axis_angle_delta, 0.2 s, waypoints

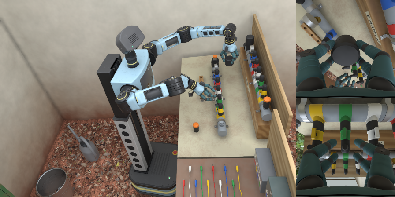R 475 129 171, 76 12 -64, -16 99 0, 35, tips 18 -25 131, 19 26 131, -19 25 131, -19 -25 131. L 566 376 271, 0 0 -100, 91 -43 0, 40, tips 19 28 130, 19 -28 131, -19 -28 131, -19 28 131. Base. Camera 657 -1132 1380, -33 66 -67, 94 27 -20

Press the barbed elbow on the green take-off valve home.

right position: 0.6 0.1 -0.5; rotation: 0.53 0.22 -0.82 0.1; gripper: 2.9; thumb: 0.0 0.3 -0.1; index: 0.0 -0.5 -0.1; middle: 0.0 -0.5 -0.1; ring: 0.0 0.6 -0.1
left position: 0.0 0.1 0.0; gripper: 2.5; thumb: 0.0 -1.5 -0.4; index: 0.0 2.4 -0.8; middle: 0.0 2.5 -0.8; ring: 0.0 -2.4 -0.8
